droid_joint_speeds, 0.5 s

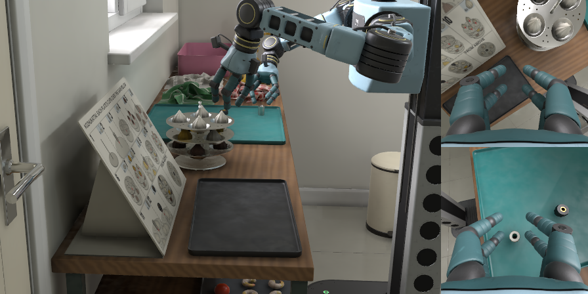R joints 75 98 -102 99 141 -62 -11, 370 -381 68, 18 71 -68, 97 -25 0, 35, tips 18 -26 131, 19 26 131, -19 26 132, -19 -26 131. L joints 84 81 -71 117 -85 82 -89, 459 307 221, 28 -20 -94, -57 -82 0, 26, tips 19 21 131, 19 -21 131, -19 -21 131, -19 21 131. Torso joints 650. Base. Camera 400 1782 564, 5 -95 -30, -100 -5 1

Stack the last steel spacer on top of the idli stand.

[-0.04, -0.05, -0.06, -0.05, 0.07, 0.07, -0.10, 0.89, 0.000, 0.021, 0.000, 0.000, -0.023, -0.002, 0.000, -0.021, -0.002, 0.000, 0.022, -0.002, 0.00, 0.00, 0.00, 0.00, 0.00, 0.00, 0.00, 0.77, 0.000, 0.000, 0.000, 0.000, 0.000, 0.000, 0.000, 0.000, 0.000, 0.000, 0.000, 0.000, 0.000, 0.000, 0.000, 0.000]
